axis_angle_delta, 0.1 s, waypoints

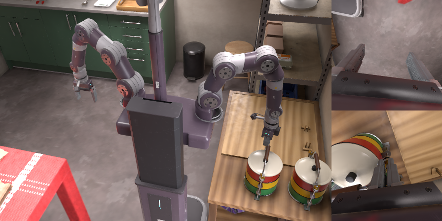R 121 -473 202, 0 -1 -100, 98 -21 0, 9. L 172 529 267, 0 0 -100, 0 100 0, 94. Base. Camera -1029 -344 1396, 71 24 -67, 28 -96 -5

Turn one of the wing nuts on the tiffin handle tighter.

right position: -0.1 0.2 -0.4; rotation: 0.00 0.00 -1.00 19.5; gripper: 1.2
left position: 0.0 0.0 0.0
base: -0.1 0.0 0.0
